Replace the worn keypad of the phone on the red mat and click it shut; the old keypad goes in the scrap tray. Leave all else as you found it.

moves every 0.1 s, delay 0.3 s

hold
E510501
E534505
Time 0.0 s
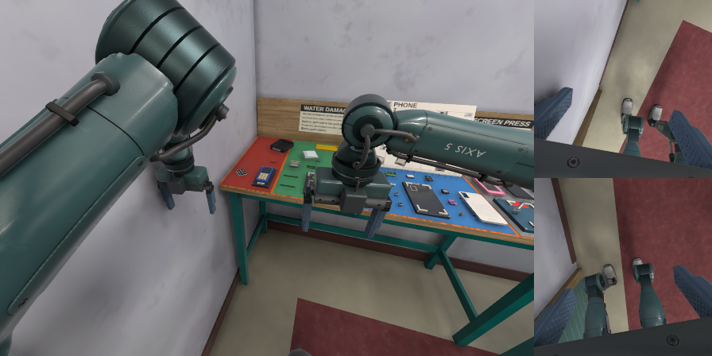C534 R532579321501600500599499486110e599534291 L445598358500600501599500487110e478507301 E508534

E562508
E579511
E574510
E550507
hold
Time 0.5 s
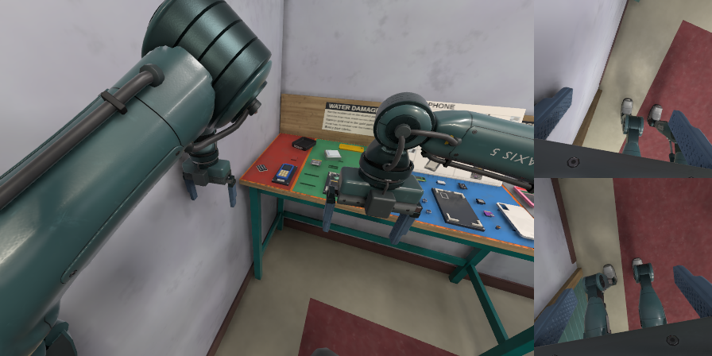C535 R545579315501600499596499472110e607534275 L465598365500600501596500472110e488506303 E516535

hold
hold
hold
hold
hold
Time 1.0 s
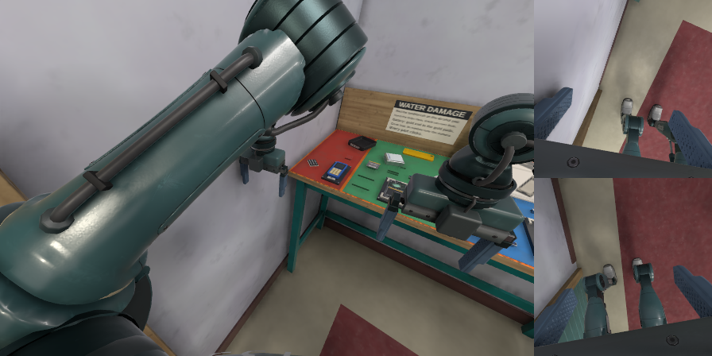C537 R562578303500600499587499452110e614533250 L495598369501600501588500452110e504506303 E529537

B501500500
B505500497
B514499493
B524498488
B534498483
B543497478
B550496474
B557495471
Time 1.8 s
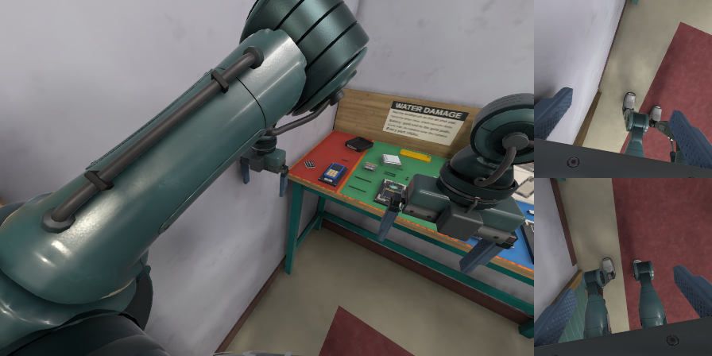C537 R562578303501600500587499451110e615533251 L495597369501600501588500452110e505506304 E529537

B562495468
B567495466
B570494464
B571494463
B571494463
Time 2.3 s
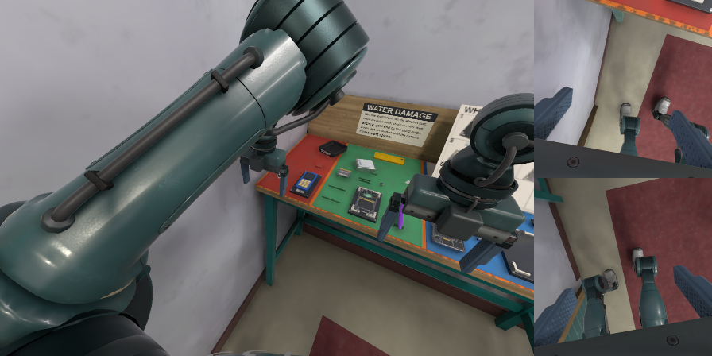C537 R562578303501600499587499451110e614533250 L495597369501600501588500452110e505506304 E529537

B570494464
B567494466
B564495467
B558495470
B552496473
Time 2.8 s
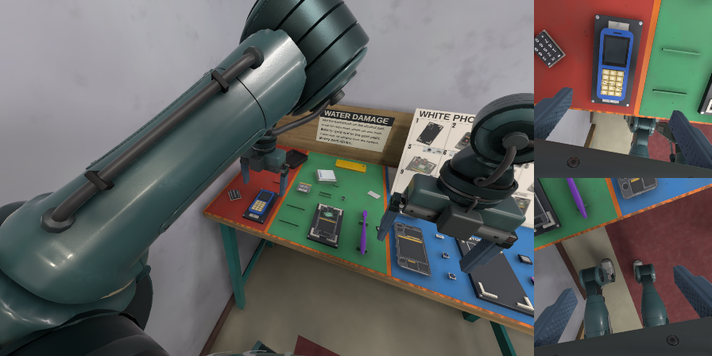C537 R562578303500600499587499451110e614533250 L495598369500600501588500452110e505506303 E529537

B546497477
B538498481
B529498485
B519498490
B509499495
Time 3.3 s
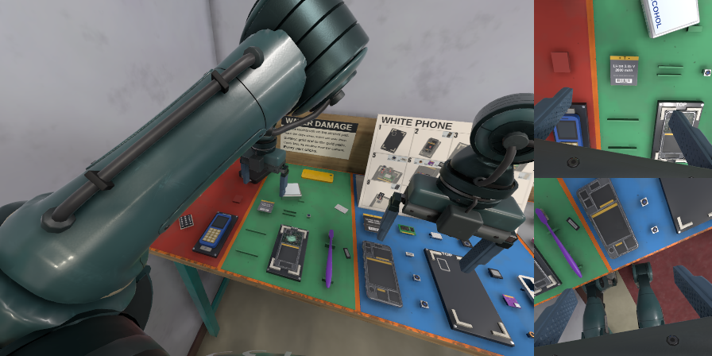C537 R562578303500600499587499451110e614533250 L495598369500600500588500452110e504506303 E529537

hold
hold
hold
hold
L500500500500500500460
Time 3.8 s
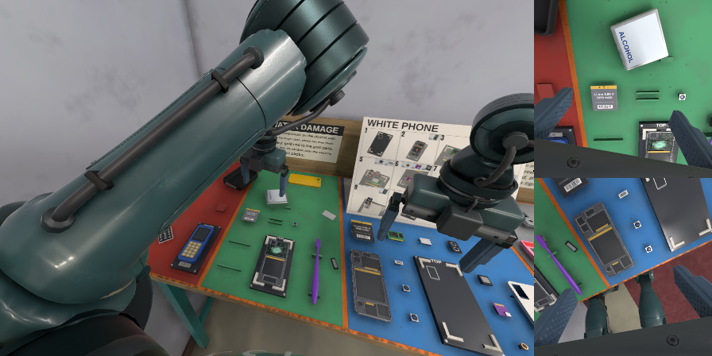C537 R562578303500600499587499451110e614533250 L495598369500600501588500452110e504506303 E529537

L500500500500500500460
L500500500500500500460
hold
hold
hold
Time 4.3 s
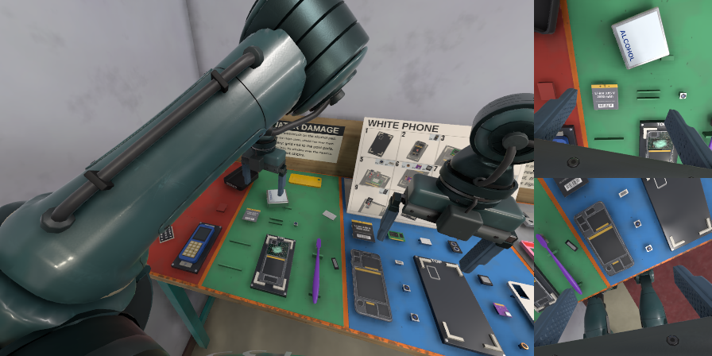C537 R562578303500600499587499451110e614533250 L495597369501600501588500452096e504506303 E529537

hold
L485502504500499500500
L468505506500497500500
L451508505500494500500
L443509498500493500500e477493519
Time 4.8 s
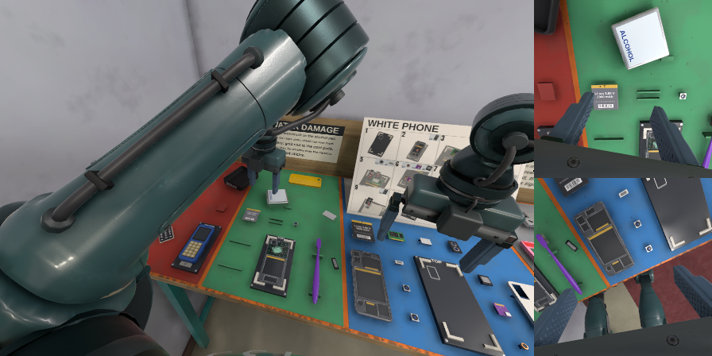C537 R562578303500600499587499451110e614533250 L495598369501600501588500452065e504506303 E529537

L442510483500492500500e477487513
L448510468500492500500e481484505
L458510455500493501500e486482497
L466509447500493501500
L470509444500493501500
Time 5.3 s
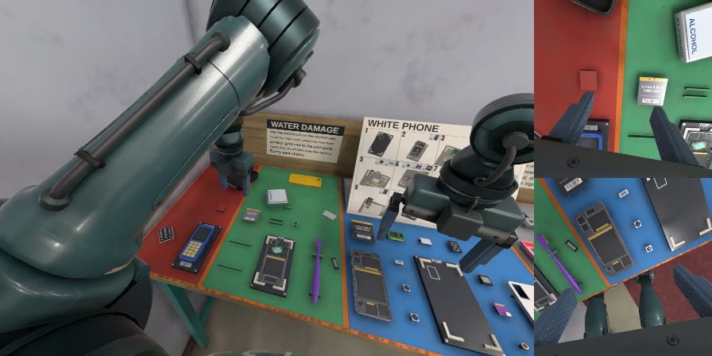C537 R562578303500600499587499451110e614533250 L471602368501600501592500461065e495503311 E529537

L473508447499494500500
L479507456499495500500e479484499
L485505468
L492502483499498500500
hold
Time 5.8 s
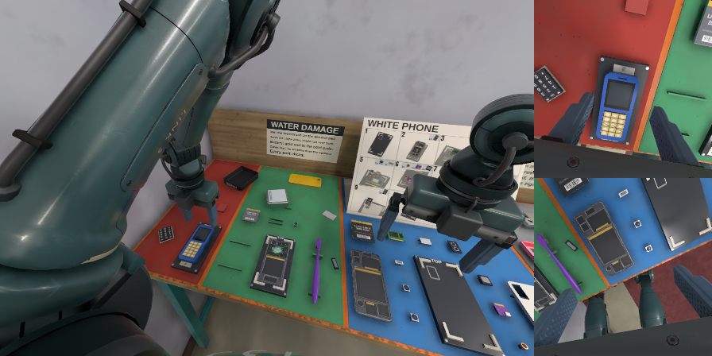C537 R562578303500600499587499451110e614534250 L452607342500600501596500473065e487493309 E529537

L500500500
hold
L501501501500500501496
L504502507501501501500
L507505512
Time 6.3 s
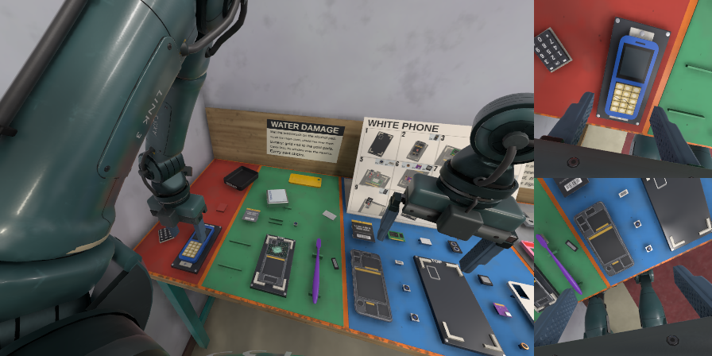C537 R562578303500600499587499451110e614533250 L448608333500600500597500476065e482490309 E529537

L506513511e506513510
L503520506e507519514
L500522502e507520514
L500518500e508519511
L500512500e505512507
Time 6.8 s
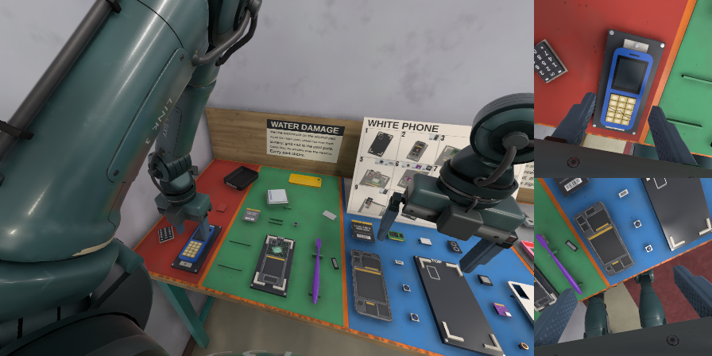C537 R562578303500600499587499451110e614533250 L450610336499600500597501475061e484493311 E529537

L500506500e501506504
L500503500e499502502
Le499500501
hold
L500500500
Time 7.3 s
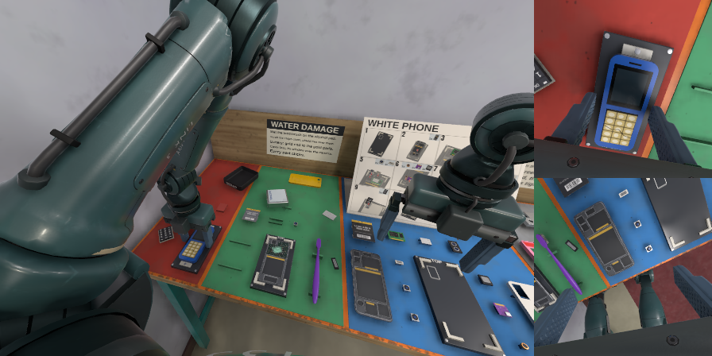C537 R562578303500600499587499451110e614533250 L451618337499600500597501475061e487501316 E529537

L500500500500500500477
hold
hold
hold
hold
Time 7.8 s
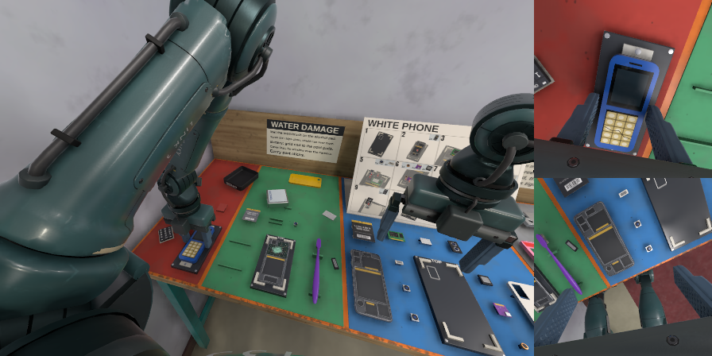C537 R562578303500600499587499451110e614533250 L451619337499600500597501475050e487501316 E529537

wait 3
L499500500
hold
hold
L499494500
L499487500
L499480500
L500481499
L500490500
hold
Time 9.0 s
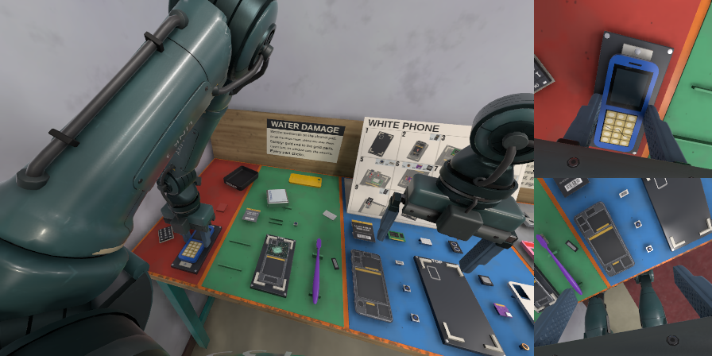C537 R562578303500600499587499451110e614533250 L450617337499600501597501475048e487500315 E529537

hold
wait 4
L501500500
hold
hold
hold
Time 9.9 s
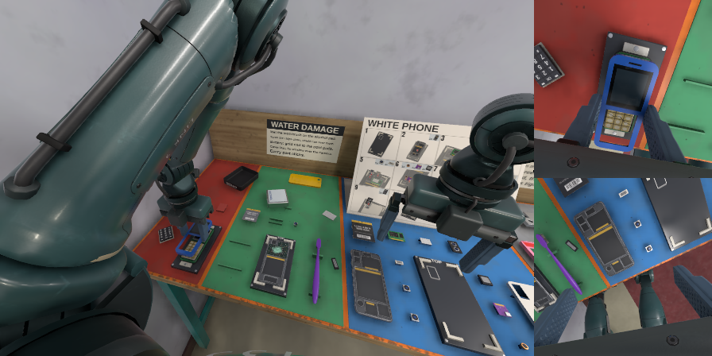C537 R562578303500600499587499451110e614533250 L450612337499600500597501475048e489497312 E529537

L494501512
L489501525
L483502538
L480502546
L477502550
L478502548500500501500e483521523
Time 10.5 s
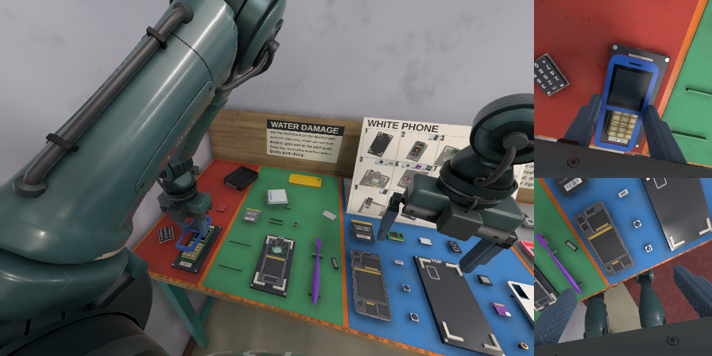C537 R562578303500600499587499451110e614533250 L448612342499600500597501475048e488499314 E529537

L483508538
L489515526
L494520513e496522512
L498521505e503522508
L500515501e504515504
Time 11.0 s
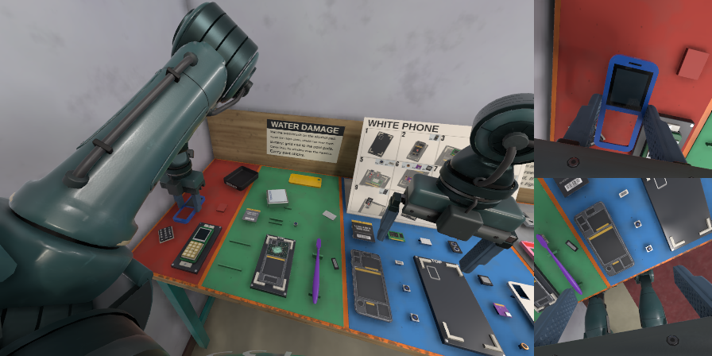C537 R562578303500600499587499451110e614533250 L438614365499600500597501475048e481511326 E529537

L501507500
L500503500
L500502500500500500510
L500501500500500500509
hold
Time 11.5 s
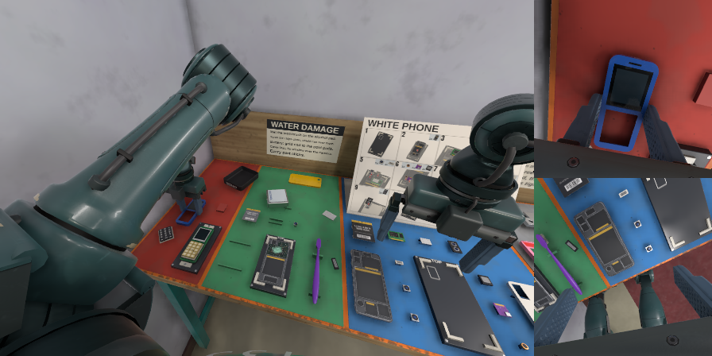C537 R562578303500600499587499451110e614533250 L436622368499600500597501475048e480519330 E529537

hold
hold
hold
L500486499
L501473496
L505474486
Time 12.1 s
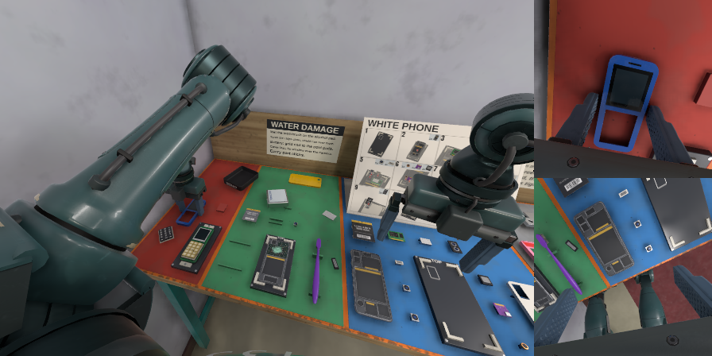C537 R562578303500600499587499451110e614533250 L436622368499600500597501475057e480519330 E529537

L509484472500500500491
L514493457e515477479
L518498446e515475476
L520500441
L518500443499500499500
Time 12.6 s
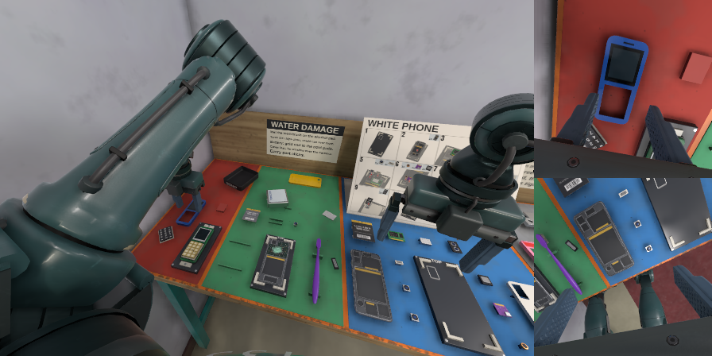C537 R562578303500600499587499451110e614533250 L438613362499600500597502475050e485512325 E529537

L515500454
L510500467
L505500483
hold
hold
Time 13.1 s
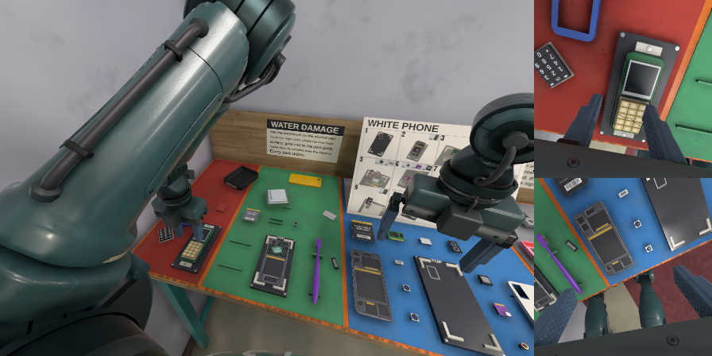C537 R562578303500600499587499451110e614533250 L447613335499600500597501475048e491501313 E529537

hold
L501508500
L501514500501500500500
L500513500
L500507500
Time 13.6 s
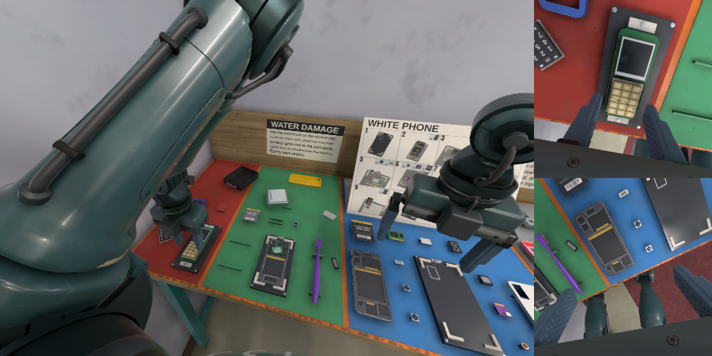C537 R562578303500600499587499451110e614533250 L449613330499600500597501475048e492499311 E529537

L500503500e496500503
hold
hold
hold
L501500500500500500483
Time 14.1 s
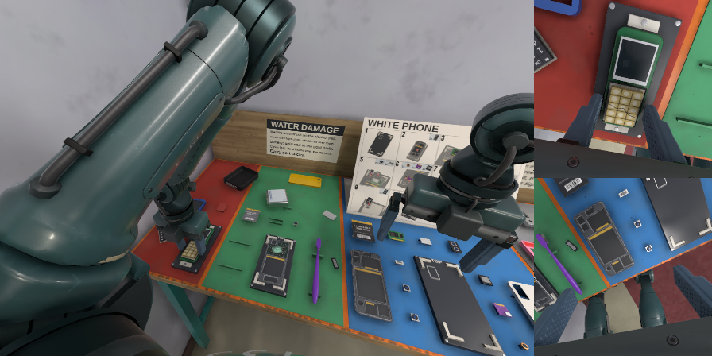C537 R562578303500600499587499451110e614533250 L449618330499600501597501475048e491502314 E529537

hold
hold
hold
L500500500500500500495
hold
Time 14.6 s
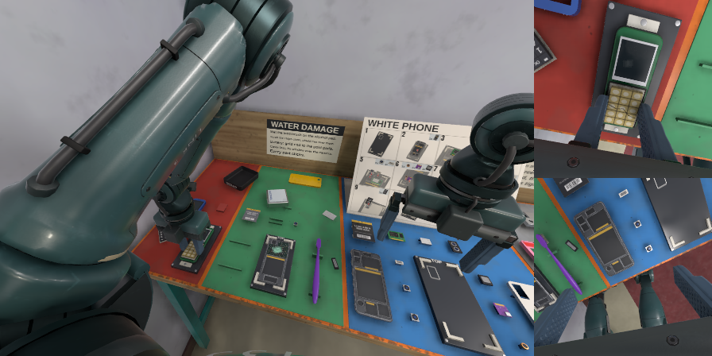C537 R562578303500600499587499451110e614533250 L449618330499600501597501475034e491502314 E529537

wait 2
L501489503500499500500
L502480509500497500500
L507482523500493500500
L511492538500490500500
L515498550499487500500
L516500556500485500500
